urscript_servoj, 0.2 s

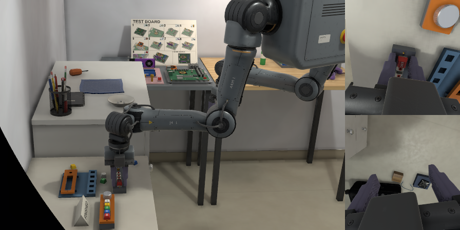R joints 13 -6 -27 82 2 -97 26, 463 -26 873, 0 0 -100, 0 -100 0, 94. L joints -2 6 52 89 64 -96 41, 192 597 837, 1 0 -100, 40 92 0, 27. Torso joints 549. Base. Camera -1063 1198 1641, 78 -50 -37, -52 -85 4
servoj([0.2231, -0.1126, -0.4757, 1.4394, 0.0340, -1.6887, 0.4540]) # right
rq_move(0) # right
servoj([-0.0322, 0.0996, 0.8994, 1.5595, 1.1126, -1.6766, 0.7218]) # left
rq_move(183) # left
set_torso([0.549])
set_base([0.000, 0.000, 0.0000])

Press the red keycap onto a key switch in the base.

servoj([-0.0333, 0.0974, 0.9002, 1.5647, 1.1132, -1.6758, 0.7207]) # left
rq_move(174) # left
